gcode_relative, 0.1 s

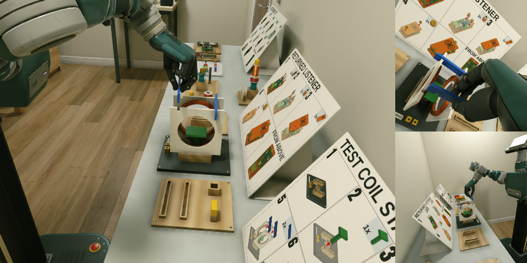R 478 -57 227, 0 -1 -100, 99 -13 0, 1, tips 15 38 124, 25 53 126, 6 55 125, -10 43 56, -22 42 51. Base. Camera 460 -763 526, 8 85 -52, 100 -7 4

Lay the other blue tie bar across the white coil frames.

G91 G1 X0.6 Y2.3 Z-7.7 A0.0 B0.0 C0.0 S0.0
